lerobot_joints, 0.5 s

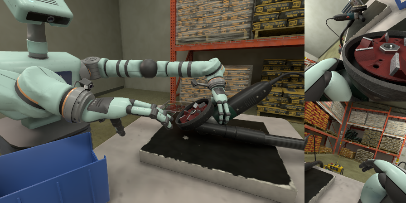R joints 104 64 -85 103 37 -37 121, 681 -60 927, 34 57 -75, 91 1 42, 81, tips 12 -25 95, 18 103 95, 4 104 97. L joints 97 46 -63 22 143 -83 -41, 752 291 841, 5 -5 -100, -58 81 -6, 57, tips 6 -5 104, 19 -74 105, 3 -74 105. Torso joints 113. Camera 857 -287 1066, -54 79 -27, 83 56 -3
{"right_j1.pos": 104.3, "right_j2.pos": 63.7, "right_j3.pos": -84.6, "right_j4.pos": 103.2, "right_j5.pos": 36.7, "right_j6.pos": -37.1, "right_j7.pos": 120.8, "right_grip.pos": 100, "right_thumb_x.pos": 12.2, "right_thumb_y.pos": -24.9, "right_thumb_z.pos": 94.8, "right_index_x.pos": 17.7, "right_index_y.pos": 102.9, "right_index_z.pos": 95.2, "right_middle_x.pos": 3.5, "right_middle_y.pos": 103.5, "right_middle_z.pos": 96.6, "left_j1.pos": 97.1, "left_j2.pos": 46.3, "left_j3.pos": -63.5, "left_j4.pos": 22.2, "left_j5.pos": 142.6, "left_j6.pos": -82.6, "left_j7.pos": -40.9, "left_grip.pos": 70, "left_thumb_x.pos": 6.3, "left_thumb_y.pos": -4.8, "left_thumb_z.pos": 103.8, "left_index_x.pos": 19.4, "left_index_y.pos": -73.9, "left_index_z.pos": 105.2, "left_middle_x.pos": 3.3, "left_middle_y.pos": -74.1, "left_middle_z.pos": 104.8, "t1.pos": 112.8}

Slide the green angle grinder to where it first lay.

{"right_j1.pos": 104.5, "right_j2.pos": 63.8, "right_j3.pos": -84.6, "right_j4.pos": 103.3, "right_j5.pos": 36.9, "right_j6.pos": -37.1, "right_j7.pos": 120.7, "right_grip.pos": 100, "right_thumb_x.pos": 11.5, "right_thumb_y.pos": -24.6, "right_thumb_z.pos": 95.1, "right_index_x.pos": 17.7, "right_index_y.pos": 102.9, "right_index_z.pos": 95.2, "right_middle_x.pos": 3.6, "right_middle_y.pos": 103.5, "right_middle_z.pos": 96.6, "left_j1.pos": 95.5, "left_j2.pos": 49.6, "left_j3.pos": -65.0, "left_j4.pos": 29.7, "left_j5.pos": 139.9, "left_j6.pos": -77.9, "left_j7.pos": -36.7, "left_grip.pos": 82, "left_thumb_x.pos": 7.7, "left_thumb_y.pos": 1.8, "left_thumb_z.pos": 103.1, "left_index_x.pos": 19.6, "left_index_y.pos": -79.3, "left_index_z.pos": 105.2, "left_middle_x.pos": 3.4, "left_middle_y.pos": -80.0, "left_middle_z.pos": 104.9, "t1.pos": 112.3}
